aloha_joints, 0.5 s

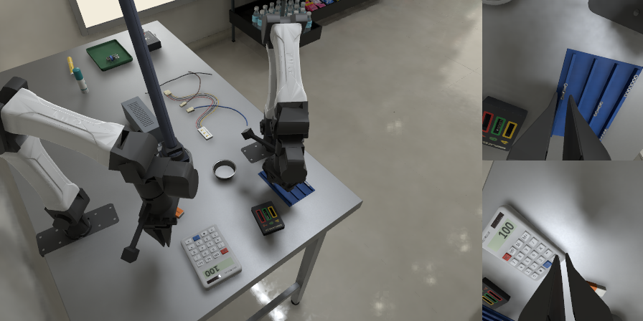R joints 50 -7 116 65 90 -96, 265 -124 98, 6 7 -100, -56 -82 -9, 8. L joints 26 -15 138 57 90 35, 187 210 34, 1 0 -100, -14 99 0, 14. Camera 670 -161 814, -56 32 -76, 49 87 0
[0.460, -0.266, 2.403, 1.001, 1.576, 0.603, 0.19, 0.870, -0.119, 2.033, 1.133, 1.566, -1.673, 0.11]

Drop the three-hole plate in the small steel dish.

[0.449, -0.240, 2.451, 0.933, 1.576, 0.604, 0.19, 0.870, -0.119, 2.033, 1.133, 1.566, -1.673, 0.11]
